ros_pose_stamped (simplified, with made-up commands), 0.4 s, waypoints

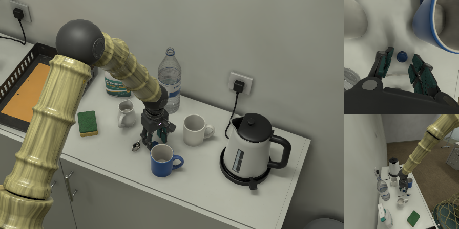R 746 -221 38, 0 0 -100, -91 42 0, 49. Camera -217 -790 1553, 56 29 -77, 49 -87 3
pose: {position: {x: 0.7456, y: -0.2205, z: 0.0383}, orientation: {x: 0.537, y: -0.844, z: -0.001, w: 0.002}}
gripper: {position: 0.0490}

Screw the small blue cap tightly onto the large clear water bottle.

pose: {position: {x: 0.7437, y: -0.2232, z: 0.0259}, orientation: {x: 0.536, y: -0.844, z: -0.001, w: 0.002}}
gripper: {position: 0.0419}
